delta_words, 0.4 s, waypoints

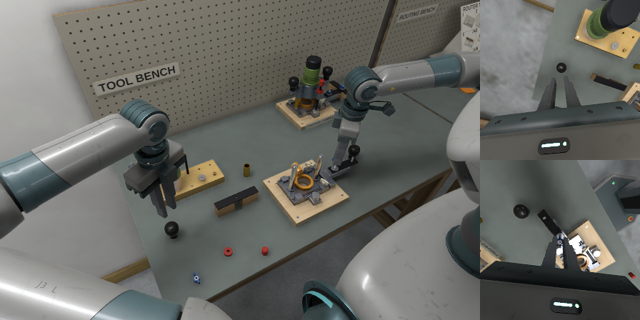R 301 673 669, -1 100 0, -31 0 -95, 14. L -174 614 442, -1 100 -1, 56 1 83, 20. Base. Camera 761, 0 71 70, 100 0 0

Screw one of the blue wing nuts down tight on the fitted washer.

R down 5 near 1 tipaway 0 close 14 L left 1 tipaway 0 B500500500
